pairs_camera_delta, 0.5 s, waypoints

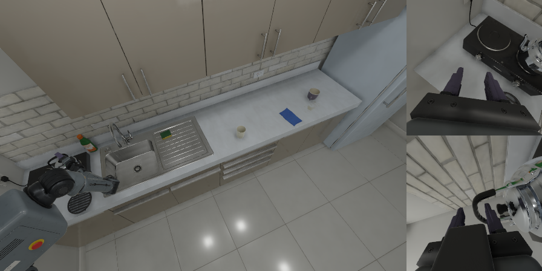R -1066 156 1360, -86 -42 29, -8 67 73, 48. L -1155 467 1213, -49 8 87, 64 -65 41, 50. Base. Camera 1394, -7 -58 -81

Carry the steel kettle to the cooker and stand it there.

R: position x=+64 y=+25 z=-33 rotation rx=+0.0 ry=-0.1 rz=+0.0 | base forward=+0 left=+0 turn_left=+0.0
